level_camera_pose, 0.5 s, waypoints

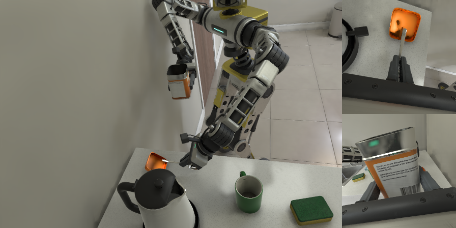R -71 550 791, -15 9 -98, -99 0 16, 73. L -94 711 549, -67 73 15, 22 0 98, 4. Camera 768, -13 65 75, 98 19 0
R482637448485509402401500516073 L476678387433573515522500598004

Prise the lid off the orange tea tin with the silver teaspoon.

R482637448485509402401500515063 L486686385453587511522500598000
